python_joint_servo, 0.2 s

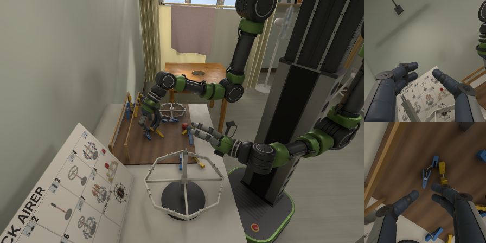R joints 21 1 111 15 -70 154, 520 -365 81, 8 -7 -99, -99 -7 -7, 24, tips 0 -21 146, 12 20 147, -12 20 147. L joints -16 -6 102 81 -57 -40, 533 -67 260, 63 -63 44, -29 -72 -63, 28, tips 0 23 145, 12 -22 147, -12 -22 147. Torso joints 640. Base. Camera 899 302 662, -53 -61 -58, -77 64 3
right.servo_j([0.364, 0.013, 1.937, 0.265, -1.218, 2.684])
right.gripper.move(0.024)
right.move_thumb(0.000, -0.021, 0.146)
right.move_index(0.012, 0.020, 0.147)
right.move_middle(-0.012, 0.020, 0.147)
left.servo_j([-0.278, -0.104, 1.788, 1.422, -1.001, -0.697])
left.gripper.move(0.028)
left.move_thumb(0.000, 0.023, 0.145)
left.move_index(0.012, -0.022, 0.147)
left.move_middle(-0.012, -0.022, 0.147)
torso.move(0.640)
base.move(0.000, 0.000, 0.000)

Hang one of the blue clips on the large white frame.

right.servo_j([0.373, 0.074, 1.857, 0.259, -1.273, 2.763])
right.move_thumb(0.000, -0.021, 0.145)
left.servo_j([-0.278, -0.104, 1.789, 1.422, -1.001, -0.698])
left.gripper.move(0.029)
